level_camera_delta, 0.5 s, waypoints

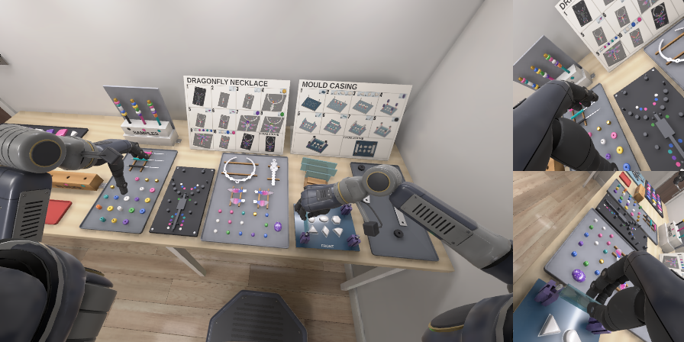R 155 566 263, -5 100 8, -100 -5 6, 0, tips 15 39 124, 24 54 125, 7 54 125, -10 42 56, -22 42 51. L -333 434 328, 0 100 0, -9 0 -100, 96, tips 15 12 123, 21 -106 124, 4 -106 125, -13 -107 122, -28 -104 102. Base. Camera 664, 0 80 61, 100 0 0

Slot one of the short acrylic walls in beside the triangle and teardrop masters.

R500502503495499500500t501510497i499495498m499495498r499500500l501499501 L500500500 B500500500
